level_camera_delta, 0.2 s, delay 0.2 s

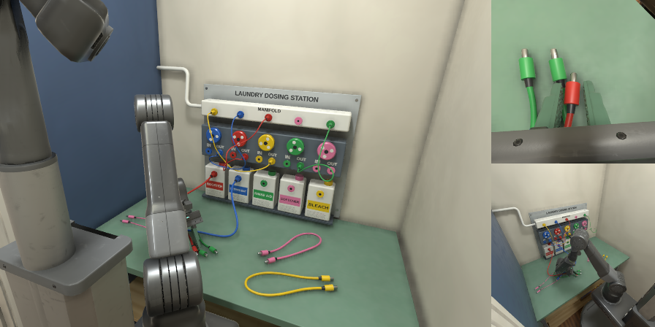R -162 638 833, 37 80 -47, -79 1 -62, 23. Base. Camera 663, 1 35 94, 100 -4 0

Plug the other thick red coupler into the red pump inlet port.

R501508498503500504500 B500500500
